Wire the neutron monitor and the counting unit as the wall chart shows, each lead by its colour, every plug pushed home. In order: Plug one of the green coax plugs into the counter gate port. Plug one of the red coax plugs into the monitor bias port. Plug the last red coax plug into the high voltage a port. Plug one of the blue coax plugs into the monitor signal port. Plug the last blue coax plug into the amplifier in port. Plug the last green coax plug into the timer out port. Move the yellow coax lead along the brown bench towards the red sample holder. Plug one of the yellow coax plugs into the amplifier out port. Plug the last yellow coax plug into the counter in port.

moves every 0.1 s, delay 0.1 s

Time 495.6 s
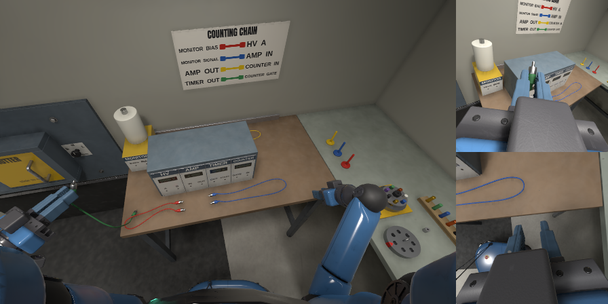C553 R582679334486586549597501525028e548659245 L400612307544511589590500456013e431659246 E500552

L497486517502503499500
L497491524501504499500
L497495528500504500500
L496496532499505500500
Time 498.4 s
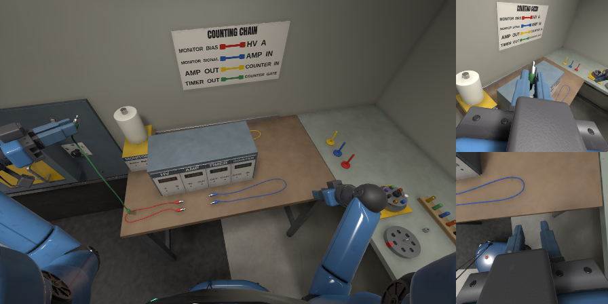C553 R582679334486586549597501525028e548659245 L399593341565517574575500434013e400646271 E500552

hold
hold
hold
hold
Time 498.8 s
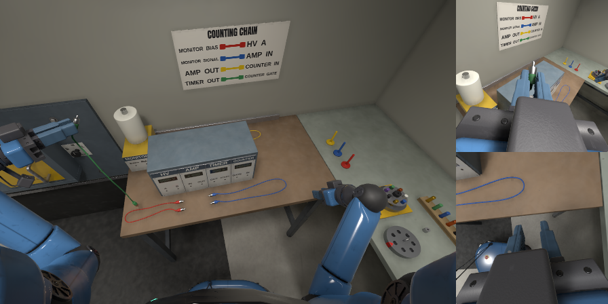C553 R582679334486586549597501525028e548659245 L399593341565517574575500434013e400646271 E500552

hold
hold
hold
hold
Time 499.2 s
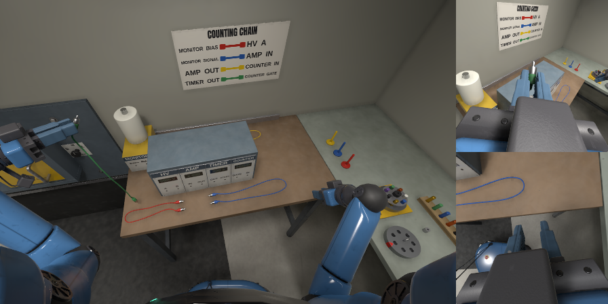C553 R582679334486586549597501525028e548659245 L399593341565517574575500434013e400646271 E500552

hold
hold
hold
hold
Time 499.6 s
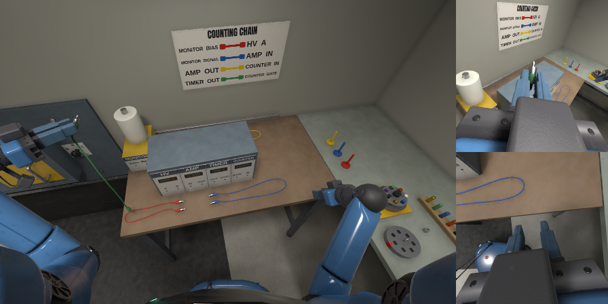C553 R582679334486586549597501525028e548659245 L399593341565517574575500434013e400646271 E500552

hold
hold
hold
hold
